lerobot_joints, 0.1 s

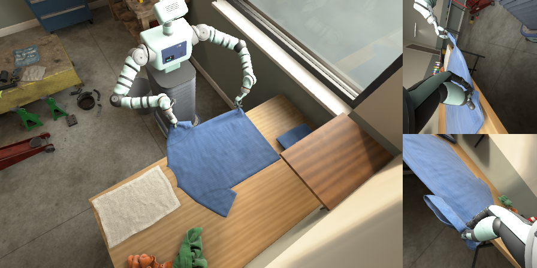R joints 36 60 -45 125 57 -91 92, 451 -218 79, 0 0 -100, 100 0 0, 0, tips 13 33 106, 18 45 106, 4 44 105. L joints 43 63 -47 85 -90 53 79, 543 278 53, 42 0 -91, -1 100 0, 0, tips 15 -53 97, 16 -61 104, 5 -26 98. Torso joints 261. Base. Camera 1173 -497 1342, -40 28 -88, 53 85 3
{"right_j1.pos": 36.4, "right_j2.pos": 60.2, "right_j3.pos": -44.7, "right_j4.pos": 125.1, "right_j5.pos": 57.2, "right_j6.pos": -91.4, "right_j7.pos": 92.4, "right_grip.pos": 0, "right_thumb_x.pos": 13.0, "right_thumb_y.pos": 33.1, "right_thumb_z.pos": 105.5, "right_index_x.pos": 18.1, "right_index_y.pos": 44.6, "right_index_z.pos": 106.2, "right_middle_x.pos": 3.7, "right_middle_y.pos": 44.0, "right_middle_z.pos": 105.5, "left_j1.pos": 43.4, "left_j2.pos": 63.1, "left_j3.pos": -46.9, "left_j4.pos": 85.3, "left_j5.pos": -90.1, "left_j6.pos": 53.4, "left_j7.pos": 78.7, "left_grip.pos": 0, "left_thumb_x.pos": 14.6, "left_thumb_y.pos": -52.6, "left_thumb_z.pos": 97.0, "left_index_x.pos": 15.5, "left_index_y.pos": -61.1, "left_index_z.pos": 104.4, "left_middle_x.pos": 4.7, "left_middle_y.pos": -25.8, "left_middle_z.pos": 97.5, "t1.pos": 261.3, "forward.pos": 0.0, "left.pos": 0.0, "turn_left.pos": 0.0}

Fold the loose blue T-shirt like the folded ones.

{"right_j1.pos": 40.1, "right_j2.pos": 60.2, "right_j3.pos": -43.5, "right_j4.pos": 122.7, "right_j5.pos": 61.7, "right_j6.pos": -92.4, "right_j7.pos": 90.8, "right_grip.pos": 0, "right_thumb_x.pos": 19.6, "right_thumb_y.pos": 78.2, "right_thumb_z.pos": 73.8, "right_index_x.pos": 14.4, "right_index_y.pos": 13.5, "right_index_z.pos": 86.8, "right_middle_x.pos": 4.4, "right_middle_y.pos": 28.6, "right_middle_z.pos": 96.0, "left_j1.pos": 45.4, "left_j2.pos": 62.5, "left_j3.pos": -47.1, "left_j4.pos": 83.4, "left_j5.pos": -89.6, "left_j6.pos": 55.4, "left_j7.pos": 77.3, "left_grip.pos": 0, "left_thumb_x.pos": 18.7, "left_thumb_y.pos": -71.9, "left_thumb_z.pos": 80.4, "left_index_x.pos": 16.5, "left_index_y.pos": -37.3, "left_index_z.pos": 96.1, "left_middle_x.pos": 5.0, "left_middle_y.pos": -24.8, "left_middle_z.pos": 96.5, "t1.pos": 261.3, "forward.pos": -0.1, "left.pos": 0.0, "turn_left.pos": 0.0}
